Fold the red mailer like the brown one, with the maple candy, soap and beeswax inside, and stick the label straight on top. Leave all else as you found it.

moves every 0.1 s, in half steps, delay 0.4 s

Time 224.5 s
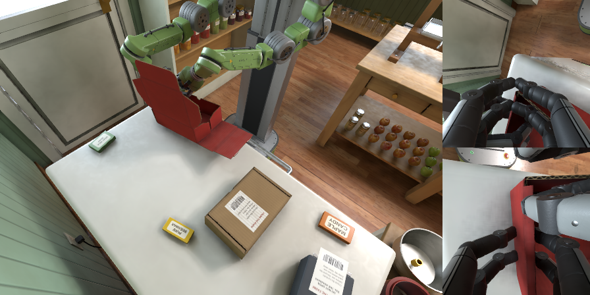C554 R450678432537591482569460439002t518496642i518514644m482515642r482496640e475618503 L462665446449578536572562468000t518504647i518492647m482490648r482501642e559625464

L507534495
Lm500516495r500509506
L505530496502498492500m500517495r500509506
hold
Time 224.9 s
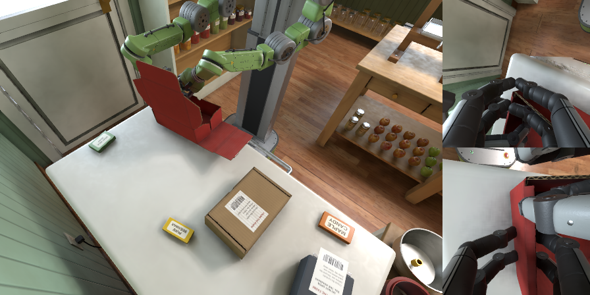C554 R450678432536591482569460439002t518496642i518514644m482515643r482496640e475619503 L463667446448577536571563468000t518505646i518492647m482486649r482497639e560626464

Lm500518495r500509506
Lm500519495
L505530496
R511534504510500499500 L507532495
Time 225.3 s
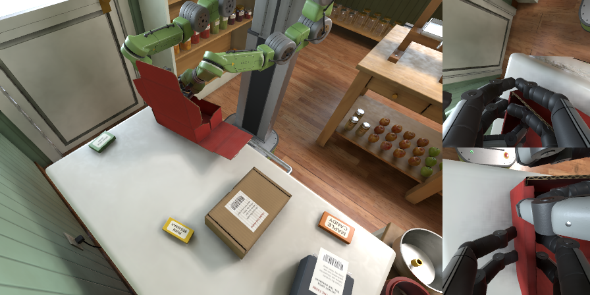C554 R450678432536591482569460439002t518496642i518514644m482515643r482497640e475619503 L463667446447577535571563468000t518504646i518492646m482482649r482495638e560627464

R511536504512500502500 L508536493t500498498
R511536504513500505500 L508538493
R511538504513500505500 L511540493i500503498m500521494r500510507
R511542504514500503500 L508538493t500497499r500505504
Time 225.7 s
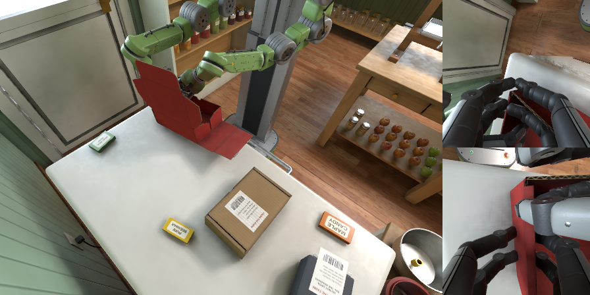C554 R450678432536591482569461439002t518496642i518514644m482515642r482497640e475619503 L463667446447577535571563468000t518504646i518492646m482481650r482494638e560627464

R509544505514500503500 L506532497
R508544507514500503500 L504526498
R507546508512500502500 L501524498
R504546509511500501500
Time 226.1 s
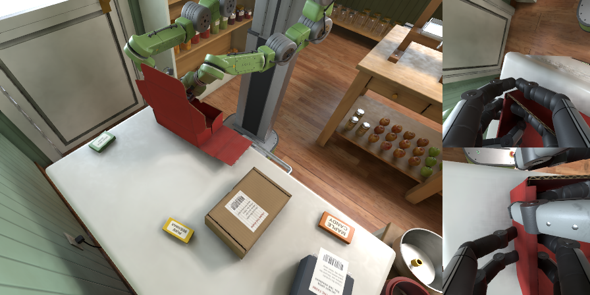C554 R450678432530594486571468438002t518497641i518515644m482516643r482497640e477618502 L465670444448578535571562468000t518505646i518492646m482477652r482501642e561627464

R504546509
hold
R504546509 L501518498
hold
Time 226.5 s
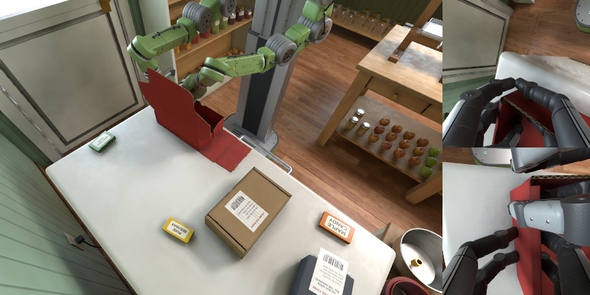C554 R451678432525596490573474436002t518498641i518516644m482517643r482498639e478618500 L465672444449578535572562468000t518505646i518492646m482479651r482504644e561628464

hold
R504546509510500499500t500517490i500465480m500465482r500527484
R504546509512500500500t500514492i500469483m500469485r500524487
R504546509512500502500t500512494i500473486m500472488r500521490
R506546510512502502500t500510495i500475488m500475490r500518492
R507546508512502502500t500509496i500476490m500476491r500516493
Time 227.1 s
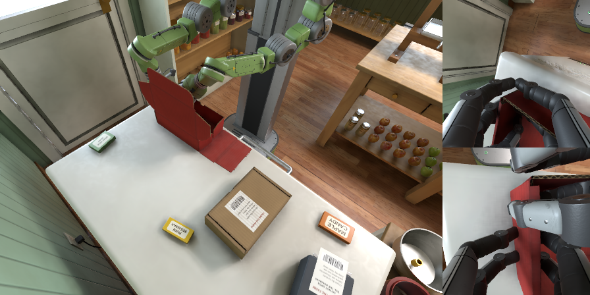C554 R451678432525596490573475436002t518498641i518516644m482517643r482498639e478618500 L465672444449578535572561468000t518505646i518492646m482479651r482504644e560628464

R505546507512500502500t500509496i500478491m500477492r500515494
R505546507512500502500t500508496i500479491m500478492r500514494
R507544508512500502500t500507497i500479492r500513495
Ri500480492m500479492
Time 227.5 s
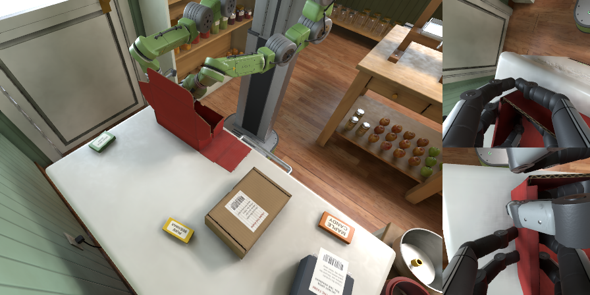C554 R451678432521597493573479435003t518497641i518516644m482518643r482498639e479618500 L465672444449578535572561468000t518505646i518492646m482479651r482504644e560628464

R506544510507500499500
Rm500480493
Ri500481493r500512496
Rt500505498i500483494m500483494r500510497
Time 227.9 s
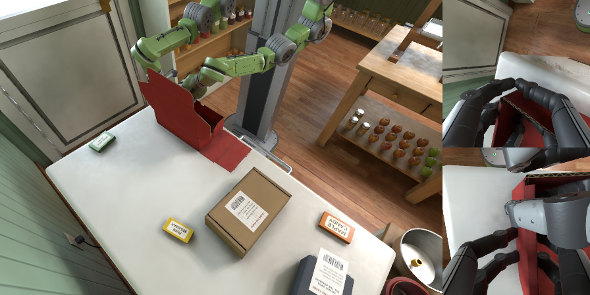C554 R451679432518598497574484435003t518497641i518516644m482518643r482499639e479617498 L465672444449578535572561468000t518505646i518492646m482479651r482504644e560628464

R507538508505500498500t500502500i500487496m500487496r500506499
R508532507504498500500t500500501i500490498m500490498r500503501
R509526505t500499502i500492499m500492499r500501502
R508518502503496499500t500499501i500494499m500493499r500500502
R507504499500496500500t500498501i500498500m500497500r500499501
R507498499497498501500t500497501i500501500m500501500r500498501 L504512500
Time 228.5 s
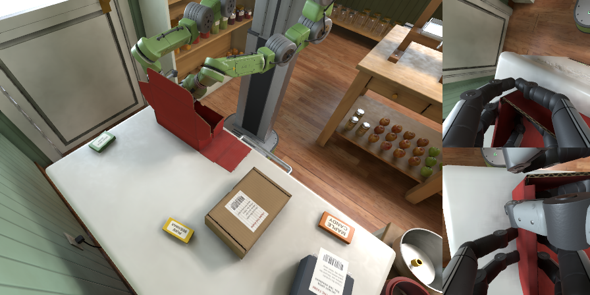C554 R451679432518598497574484435004t518497641i518517644m482518644r482499640e480617498 L465672444449578535572561468000t518505646i518492646m482479651r482504644e561628464

R508494498497498501500t500496502i500503501m500503501r500498502
R508492498497496501500i500504501m500505501r500498501
R505494498i500502501m500502501r500499501
Rr500500501
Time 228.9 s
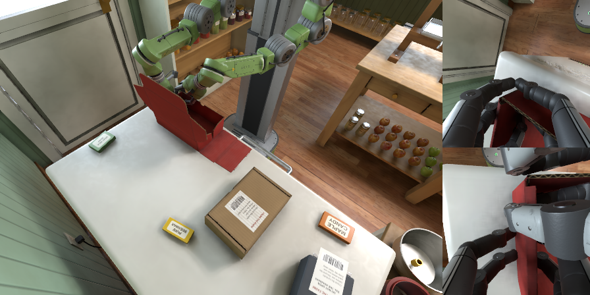C554 R451680432518598497575485436006t518494644i518516645m482517644r482495643e480618499 L465673444449578535572561468000t518505646i518492646m482480651r482505644e561628464

Ri500501501m500500501r500500501
hold
R502500501
hold
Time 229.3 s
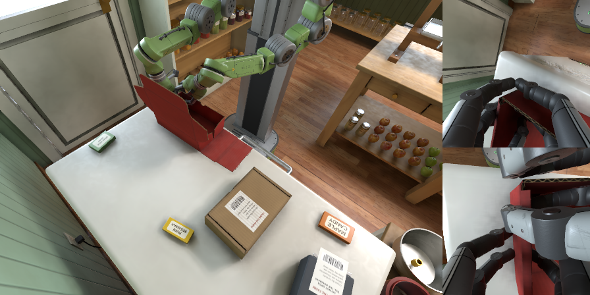C554 R452678431517598496577484438014t518489646i518519645m482520645r482491645e481618500 L465673444449578535572561468000t518505646i518492646m482480651r482505644e561628464

Rm500501500
Lt500498499
hold
hold
R502500501t500500501
R503500502
hold
Rt500501500m500499500
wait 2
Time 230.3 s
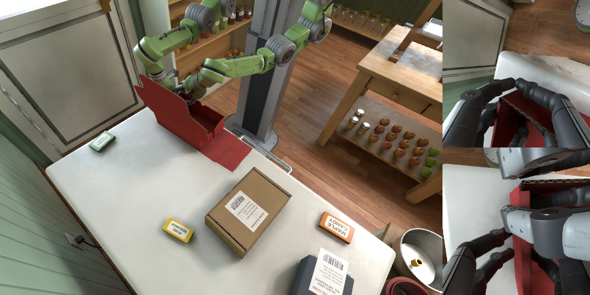C554 R452678431517598496577484438015t518489646i518520646m482521646r482490646e481618500 L465673444449578535572561468000t518505646i518492646m482480651r482505644e561628464

R502482501497500505500
R503464499496498511500t500499500m500501500r500500501
R500454496497498514500i500501500m500502500r500499500
R498452495499498513500t500498500i500502500m500503500r500498500
R492450493502498513500t500497500i500503500m500503500r500497499
R487450490506500510500t500491500i500506500m500506500r500491500
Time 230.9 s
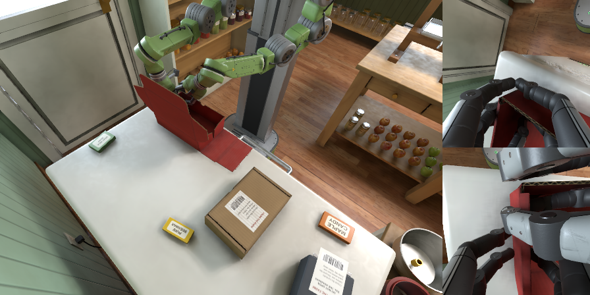C554 R452677431516599495577485438015t518489647i518520646m482520646r482490646e482618501 L465673444449578535572561468000t518505646i518492646m482480651r482505644e561628464

R477460492507500508500t500486500i500511500m500511500r500486500
R470476497505500507500i500509500m500509500r500487500
R469496501504500505500i500504500m500504500
R477508501502500504500i500499500m500499500r500496500
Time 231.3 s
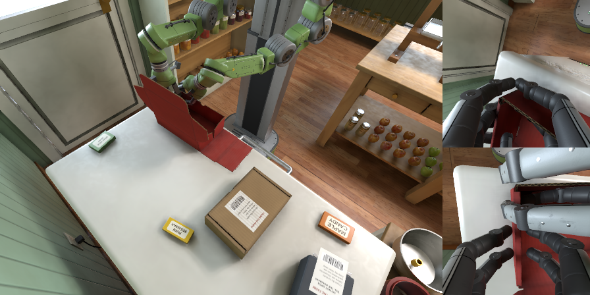C554 R451666430506600494579492439019t518487647i518522646m482523646r482488646e484614501 L465673444449578535572561468000t518505646i518492646m482480651r482505645e561628464

R488510500i500497500m500497500
Ri500496500m500496500
Rm500496500
hold
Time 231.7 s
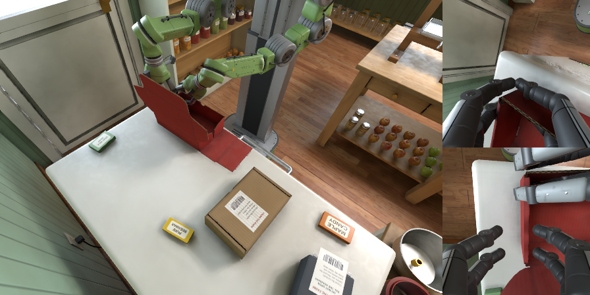C554 R445661429501600498579498439042t518474647i518531647m482532646r482474646e482610497 L465673444449578535572561468000t518505646i518492646m482480651r482505645e561628464

R502500501
R501506503
R501512503
R501516503
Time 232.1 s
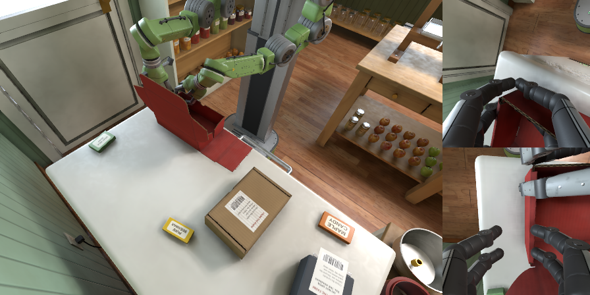C554 R444662429500600499579499439038t518473647i518527647m482529646r482473646e481611496 L465673444449578535572561468000t518505646i518492646m482480651r482505645e561628464

R502518504
R502522504i500502501
R504526505m500502501
R504532505i500505502m500504502
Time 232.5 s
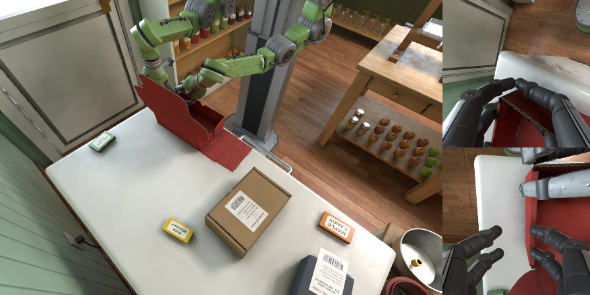C554 R444663429500600498579499439037t518473647i518526646m482526646r482473646e481612497 L465673444449578535572561468000t518505646i518492646m482480651r482505645e561628464

R503536506i500506502
R503536506i500508503m500506503
Ri500509504m500507503
Ri500510505m500508504
